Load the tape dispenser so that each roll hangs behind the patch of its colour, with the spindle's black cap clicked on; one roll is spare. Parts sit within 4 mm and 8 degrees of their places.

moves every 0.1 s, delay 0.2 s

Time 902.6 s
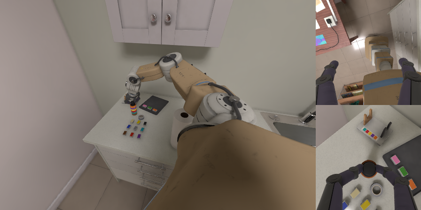C538 R456623417476585547589500546020t500483645i500520646e519540364 L419539231500600500549500587126t500575646i500426647e436477178 E439538

hold
R500496498
hold
hold
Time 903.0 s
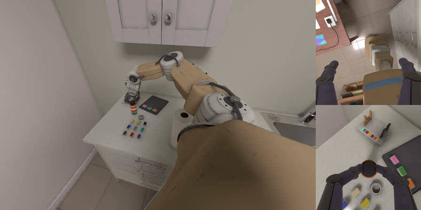C538 R456622416476585547589500546020t500483645i500520646e519539364 L419539231500600500549500587126t500575646i500426647e435476177 E439538

hold
R501499498
R501501498
R501503499
R501502499t500519492i500471488
R501500498t500506498i500490497
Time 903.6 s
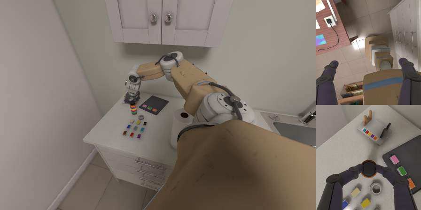C538 R456622416476585547589500546020t500483645i500520646e519539364 L419539231500600500549500587126t500575646i500426647e435476177 E439538

Rt500499500i500501500
Rt500497500i500503500
Rt500495500i500505500
Rt500491500i500507500
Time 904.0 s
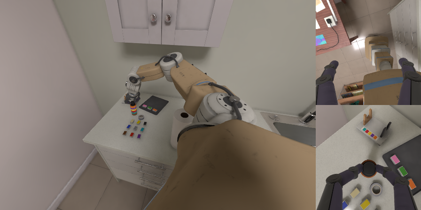C538 R456623416476585547589500546022t500482646i500521646e519540364 L419539231500600500549500587126t500575646i500426647e436476177 E439538

Ri500505500
hold
hold
hold
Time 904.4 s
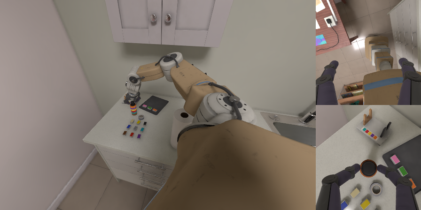C538 R456623416476585547589500546034t500475646i500526646e519540364 L419539231500600500549500587126t500575646i500426647e435477177 E439538

hold
R501501498502501501500t500491500i500509500
R501503498504502502500
R501506497508503503500
R501509497511504504500
R501512496513505505500
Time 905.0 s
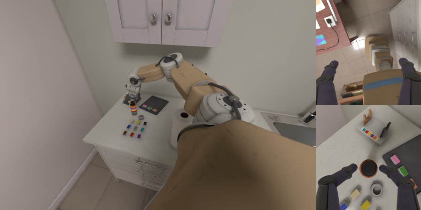C538 R456624416475583549590500545051t500466646i500533646e520541364 L419539231500600500549500587126t500575646i500426647e435477177 E439538

R501514496515505506500
R501515496516505507500
R502515496516506507500
R502513496515505506500
